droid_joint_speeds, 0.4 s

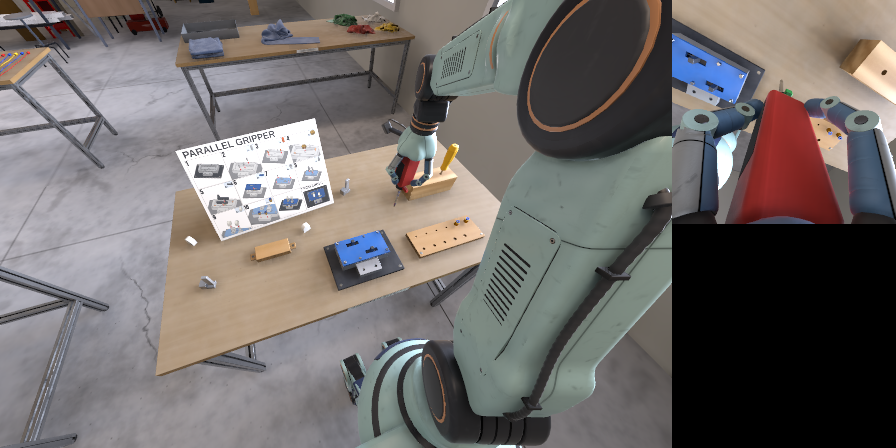R joints 20 10 101 3 60 69, 424 -151 224, 2 -1 -100, -1 -100 1, 42, tips 0 -30 146, 27 16 147, -21 13 146. Torso joints 278. Base. Camera 41 187 658, 55 -19 -81, -32 -95 0

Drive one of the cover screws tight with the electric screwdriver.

[-0.31, -0.27, 0.51, -0.03, -0.23, 0.29, 0.81, 0.000, 0.000, 0.000, 0.000, 0.000, 0.000, 0.000, 0.000, 0.000, 0.000, 0.000, 0.000, 0.000]
